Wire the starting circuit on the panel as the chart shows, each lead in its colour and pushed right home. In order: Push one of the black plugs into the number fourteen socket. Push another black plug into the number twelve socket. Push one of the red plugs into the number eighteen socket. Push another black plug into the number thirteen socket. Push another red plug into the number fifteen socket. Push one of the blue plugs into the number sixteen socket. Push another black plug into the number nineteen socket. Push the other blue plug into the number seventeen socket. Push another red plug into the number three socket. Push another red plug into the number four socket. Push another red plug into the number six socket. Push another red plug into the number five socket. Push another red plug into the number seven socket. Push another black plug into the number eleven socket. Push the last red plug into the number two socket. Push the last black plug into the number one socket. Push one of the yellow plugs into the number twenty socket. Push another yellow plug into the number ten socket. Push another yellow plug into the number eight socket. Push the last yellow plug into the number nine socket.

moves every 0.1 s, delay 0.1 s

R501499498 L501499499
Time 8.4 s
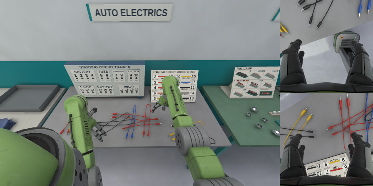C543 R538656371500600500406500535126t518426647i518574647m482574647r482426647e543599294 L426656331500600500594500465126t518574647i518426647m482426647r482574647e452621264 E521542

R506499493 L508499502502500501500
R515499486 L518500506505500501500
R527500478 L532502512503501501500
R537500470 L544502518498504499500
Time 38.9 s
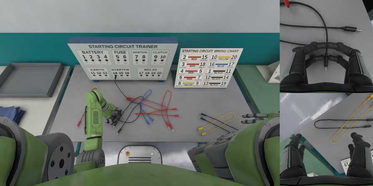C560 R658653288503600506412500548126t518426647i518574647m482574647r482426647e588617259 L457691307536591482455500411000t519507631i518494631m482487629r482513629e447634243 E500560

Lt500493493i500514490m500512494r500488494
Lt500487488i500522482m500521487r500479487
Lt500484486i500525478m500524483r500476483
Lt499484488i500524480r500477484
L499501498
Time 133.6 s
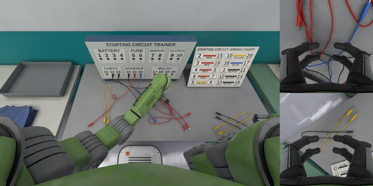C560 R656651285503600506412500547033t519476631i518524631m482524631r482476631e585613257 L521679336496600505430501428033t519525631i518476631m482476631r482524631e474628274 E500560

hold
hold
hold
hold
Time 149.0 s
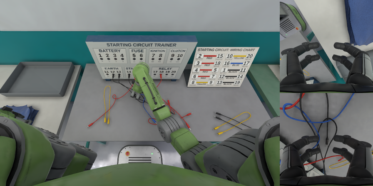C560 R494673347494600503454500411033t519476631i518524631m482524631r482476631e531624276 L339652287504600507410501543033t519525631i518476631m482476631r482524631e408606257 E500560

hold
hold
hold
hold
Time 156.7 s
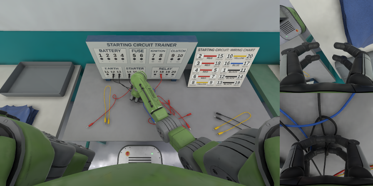C560 R492690348494600504448500414000t519494628i518503628m482511630r482489631e531628276 L337652284504600506410501544033t519525631i518476631m482476631r482524631e406605256 E500560

R511501497
R508502498i500478482r500530476
R505502498t501511492i500482486m500475482r500526481
Rt500501498i500497496m500489492r500511491
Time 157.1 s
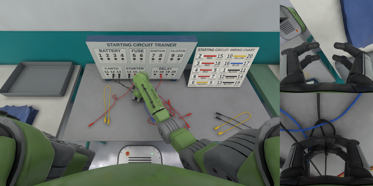C560 R495690347494600504449500414000t518494628i518503628m482510631r482489632e532629276 L337652284504600506410500544033t519525631i518476631m482476631r482524631e406605256 E500560

Rt500490502i500512502m500505499r500496498
Rt500488503i500516503m500509500r500492499
Ri500518503m500510500r500491500
Rt500495501i500514502m500509501r500491501
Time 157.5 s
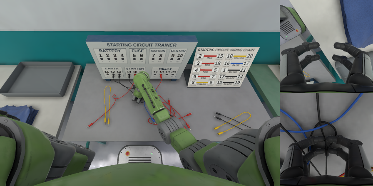C560 R495691347494600503448500414009t518486630i518511629m482513630r482487629e532629275 L337652284504600506410501544033t519525631i518476631m482476631r482524631e406605256 E500560

Ri500510501m500506500
Rt500499500r500496500
Ri500504501m500501500
Ri500504501m500502500r500497500
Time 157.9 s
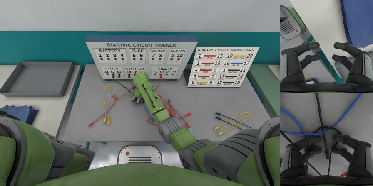C560 R495691347494600503448500414026t518481631i518523630m482523630r482479630e532629275 L337652284504600506410500544033t519525631i518476631m482476631r482524631e406605256 E500560

R502494499t500504499i500497499m500496499r500503499
R501486499t500507497i500492497m500491497r500508497
R501479499t500504498i500493498m500493498r500507498
R501475499t500497500i500499500m500499500r500500501
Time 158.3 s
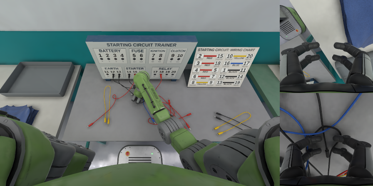C560 R495688347494600503448500414021t518484630i518521629m482521630r482481629e532628275 L337652284504600506410500544033t519525631i518476631m482476631r482524631e406605256 E500560

R501477499t500490502i500505502m500506502r500493502
R500483500t500490502i500507502m500507502r500492502
R500490500t500494501
hold
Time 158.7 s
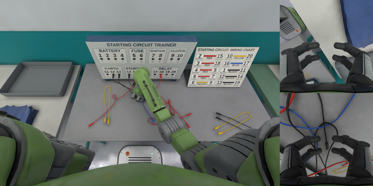C560 R495680347494600503448500414028t518478630i518522630m482522630r482478630e532626275 L337652284504600506410500544033t519525631i518476631m482476631r482524631e406605256 E500560

hold
hold
hold
hold
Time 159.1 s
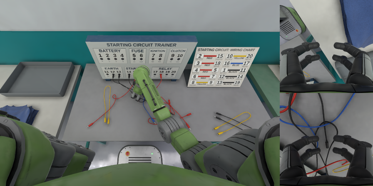C560 R495679347494600503448500414033t518475631i518525630m482524631r482476630e532626276 L337652284504600506410500544033t519525631i518476631m482476631r482524631e406605256 E500560

R501499499
hold
hold
hold
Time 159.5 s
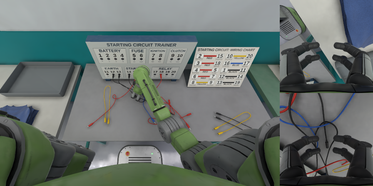C560 R495679347494600503448500414033t518475631i518525630m482524631r482476630e532626276 L337652284504600506410500544033t519525631i518476631m482476631r482524631e406605256 E500560

hold
hold
hold
hold
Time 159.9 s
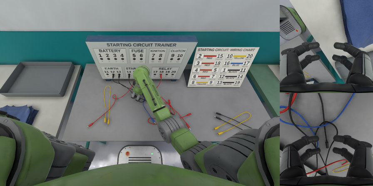C560 R495679347494600503448500414033t518475631i518525630m482524631r482476630e532626276 L337652284504600506410500544033t519525631i518476631m482476631r482524631e406605256 E500560

hold
hold
hold
hold
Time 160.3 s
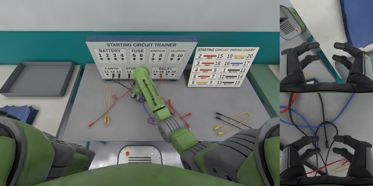C560 R495679347494600503448500414033t518475631i518525630m482524631r482476630e532626276 L337652284504600506410500544033t519525631i518476631m482476631r482524631e406605256 E500560

hold
hold
hold
hold
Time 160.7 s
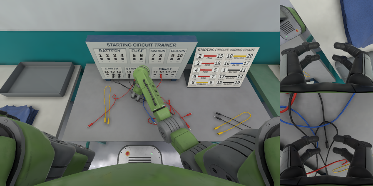C560 R495679347494600503448500414033t518475631i518525630m482524631r482476630e532626276 L337652284504600506410500544033t519525631i518476631m482476631r482524631e406605256 E500560

hold
hold
hold
hold
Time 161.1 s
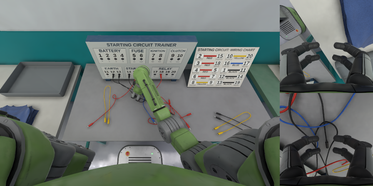C560 R495679347494600503448500414033t518475631i518525630m482524631r482476630e532626276 L337652284504600506410500544033t519525631i518476631m482476631r482524631e406605256 E500560

hold
hold
hold
hold
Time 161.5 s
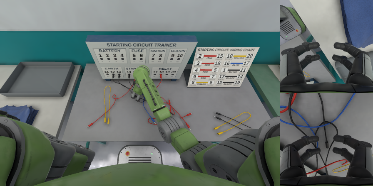C560 R495679347494600503448500414033t518475631i518525630m482524631r482476630e532626276 L337652284504600506410500544033t519525631i518476631m482476631r482524631e406605256 E500560

hold
hold
hold
hold
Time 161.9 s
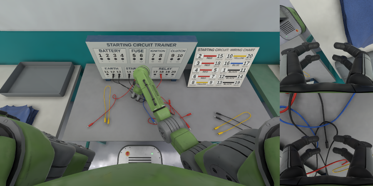C560 R495679347494600503448500414033t518475631i518525630m482524631r482476630e532626276 L337652284504600506410500544033t519525631i518476631m482476631r482524631e406605256 E500560

R497501505497496503500t500503500i500499500m500498500r500501500
R494502511493492505500t500507500i500495500m500495500r500505500
R496502511491493506500t500506500
R500503506491497505500i500495500m500495500r500505500 L501499500
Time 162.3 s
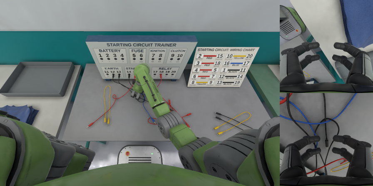C560 R493679350490599496455492411026t518480631i518522630m482521631r482478630e531624280 L337652284504600507410500544033t519525631i518476631m482476631r482524631e406605256 E500560

R502507501494499504500i500495500m500495500r500505500
R502510499497500502500t500501500i500495500m500495500r500505500
R501512497t500502500i500495500m500495500r500504500
R500512496502500499500t500499500i500499500m500499500r500501500
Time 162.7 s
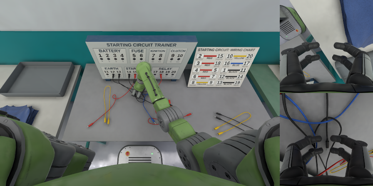C560 R493683350486598488456483412018t518482631i518516630m482516631r482484630e531621286 L337652284504600506410500544033t519525631i518476631m482476631r482524631e406605256 E500560

R498512494505500498500t500501500i500501500m500502500r500498500
R497510493508500496500
R498510494508500496500t500501500
R500510496507500497500t500502500i500499500m500499500r500502500
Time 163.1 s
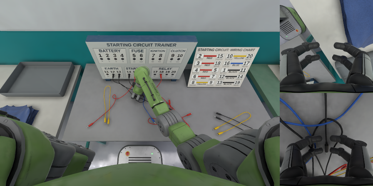C560 R492688349490599495456491411017t518483631i518516630m482516631r482483630e531625282 L337652284504600506410501544033t519525631i518476631m482476631r482524631e406605256 E500560

R501511498506500497500t500502499i500496499m500496499r500504499
R501510499505500498500t500501500i500499500m500498500r500502500
R501507499503500499500t500502499i500498499m500498499r500502499
Rt500504499i500495498m500496498r500505498
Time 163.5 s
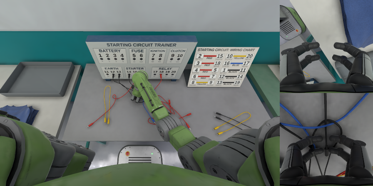C560 R492691349493600504456500410014t518485630i518515630m482514630r482484630e531628278 L337652284504600506410500544033t519525631i518476631m482476631r482524631e406605256 E500560

Rt500506497i500490495m500491495r500510495
Rt500512493i500483490m500484490r500518490
Rt500515491i500479486m500480487r500522486
Rt500512494i500484491r500522487
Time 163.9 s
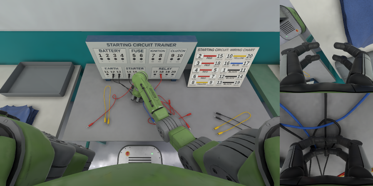C560 R492691349493600505455501411000t518491627i518506625m482510627r482487628e531628277 L337652284504600506410500544033t519525631i518476631m482476631r482524631e406605256 E500560

Rt500512493i500485491m500479487r500523486
Rt500512492i500484490m500477486r500525485
Rt500513491i500482488m500476485r500526484
Rt500514490i500481486m500475483r500527482
Rt500515490m500474482r500528481
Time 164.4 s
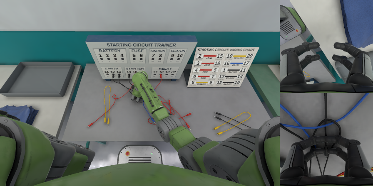C560 R492691350493600505455501411000t518493628i518504627m482510629r482487629e531628277 L337652284504600506410500544033t519525631i518476631m482476631r482524631e406605256 E500560

R501503497t500515489i500480485
R503496497
R506486497t500516488m500473481r500529480
R511472496499502500500i500479484m500473479r500529479
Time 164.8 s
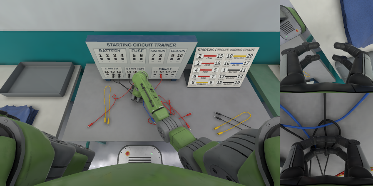C560 R493690349493600504455500410000t518494629i518504627m482510630r482488630e531628277 L337652284504600506410501544033t519525631i518476631m482476631r482524631e406605256 E500560

R516461494500504500500m500472478
R522457493500510500500r500529478
R529458493500517500500
R538467495499523500500i500478483
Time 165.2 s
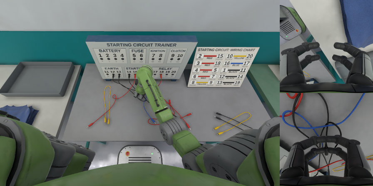C560 R500675347493600505447501415000t518495629i518504628m482510631r482488631e534626274 L337652284504600506410501544033t519525631i518476631m482476631r482524631e406605256 E500560

R546478498499527500500r500529477
R551485500499529500500e515498492
R553488500500529500500e515500493
R553489500500529500500e514500495
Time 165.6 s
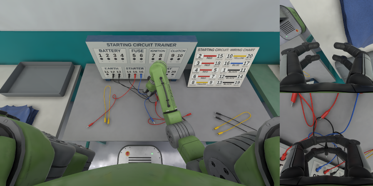C560 R518666346495600507419500441000t518495628i518504628m482510631r482489631e540624270 L337652284504600506410501544033t519525631i518476631m482476631r482524631e406605256 E500560

R552491500500529500500e513498497
R551494505500528500500e511497503
R548498512500526500500e511496510
R536507524500522500500e508496520
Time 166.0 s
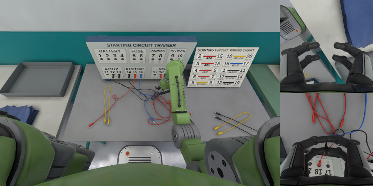C560 R539664348497600509403499477000t518495628i518504628m482510631r482489631e545624269 L336652284504600506410501544033t519525631i518476631m482476631r482524631e406606256 E500560

R524515535501518499500
R511518539501511499500
R504516537
R500510529
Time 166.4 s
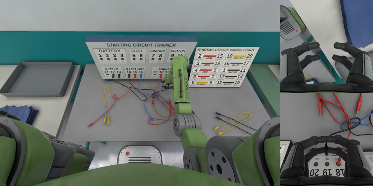C560 R547669362499600509400499499000t518495628i518504628m482510631r482489631e547622279 L336652284504600506410500544033t519525631i518476631m482476631r482524631e406605256 E500560

R500504519
R500499509
R500499502
hold
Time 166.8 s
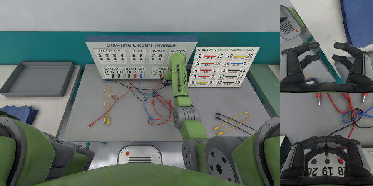C560 R547671369499600510400499499000t518495628i518504628m482510631r482489631e548620287 L336652284504600506410500544033t519525631i518476631m482476631r482524631e406605256 E500560

hold
hold
hold
R500497503
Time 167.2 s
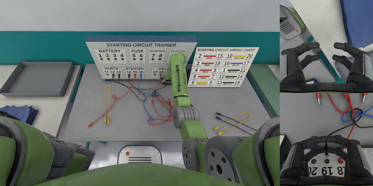C560 R547671369499599510400500499000t518495628i518504628m482510631r482489631e547620287 L336652284504600506410500544033t519525631i518476631m482476631r482524631e406605256 E500560

R500495506
R500496508
R500499506
R500499508
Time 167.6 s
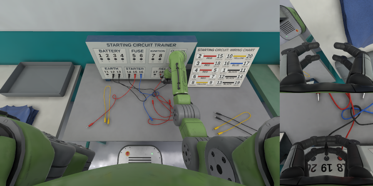C560 R547670372499599510400500499000t518495628i518504628m482510631r482489631e547619289 L336652284504600506410500544033t519525631i518476631m482476631r482524631e406605256 E500560

R501499508
R501498506
hold
hold
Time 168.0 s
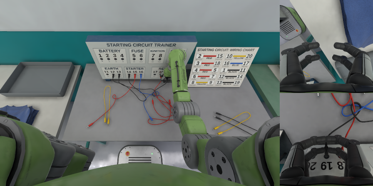C560 R547670375499600510400500499000t518495628i518504628m482510631r482489632e547618292 L336652284504600507410500544033t519525631i518476631m482476631r482524631e406605256 E500560

hold
R501498504
R501498507
R501498510
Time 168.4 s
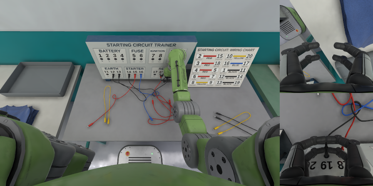C560 R547670375500600510400500499000t518495628i518504628m482510631r482489631e547617293 L336652284504600506410500544033t519525631i518476631m482476631r482524631e406605256 E500560

R500498512
R500499512
R500499510
hold
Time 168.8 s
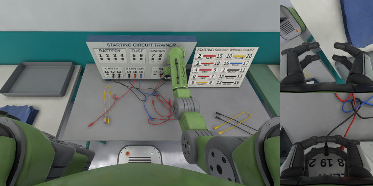C560 R547670379500600510400500499000t518495628i518504628m482510631r482489631e547616296 L336652285504600507410500544033t519525631i518476631m482476631r482524631e406606257 E500560

hold
hold
R501500504
hold
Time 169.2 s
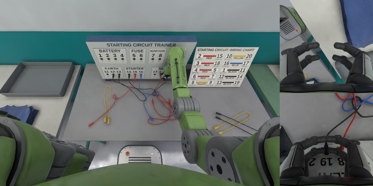C560 R547669379500599510400500499000t518495628i518504628m482510631r482489631e547615296 L336652284504600507410500544033t519525631i518476631m482476631r482524631e406606257 E500560

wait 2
R500500501t501514490i500480485m500473480r500527479
R500500500t501505495i500490493m500484489r500517488
R500500499t500494500i500505500m500499497r500502496
R500499497t500489503i500511503m500506500r500496499
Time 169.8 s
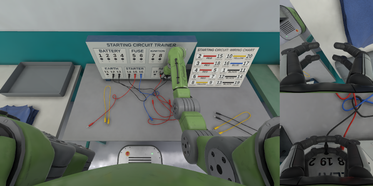C560 R547669379500599510400500499000t519495629i518504628m482510631r482489632e547615296 L336652284504600506410500544033t519525631i518476631m482476631r482524631e406605257 E500560

R501493491t500491502m500507500r500495499
R501485482500501500500i500508503m500507501r500494500
R501480470500503500500i500504501m500503500r500497500
R500479461500507500500r500500501
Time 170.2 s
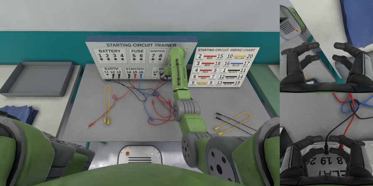C560 R547667375500599510400500499014t519484631i518514630m482516630r482484630e547616291 L336652284504600506410501544033t519525631i518476631m482476631r482524631e406605255 E500560

R500484457499518500500m500499500
R499491458498530501500r500501500
R497497461498536501500
R494500465499537500500t500498500i500503500m500503500r500497500
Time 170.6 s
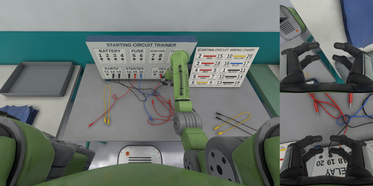C560 R546660360502599511403499523016t519484631i518516631m482516630r482484631e547619279 L336652284504600507410500544033t519525631i518476631m482476631r482524631e406605256 E500560

R490502469499537500500t500492500i500508500m500509500r500491500
R487503472499537501500i500508500m500508500r500492500
R486505474498537501500e496498483
R484507476499537501500
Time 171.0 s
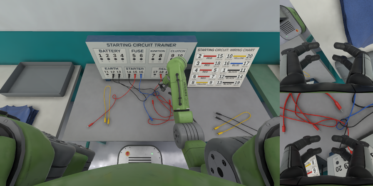C560 R543661347506599508427499568029t519477631i518522631m482522630r482478631e545618267 L336652284504600506410501544033t519525631i518476631m482476631r482524631e406605256 E500560

R483508478499537501500
R483508480499537501500
R482508481499537501500
R481508481500537501500
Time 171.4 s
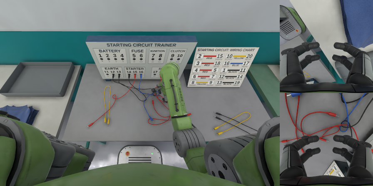C560 R536664338508600503471499596033t519476631i518524631m482524630r482476631e544616261 L336652284504600506410500544033t519525631i518476631m482476631r482524631e406605256 E500560

R481509481500537501500
R481509481500537501500
R480510480500537501500
R479511479500537501500e500499491
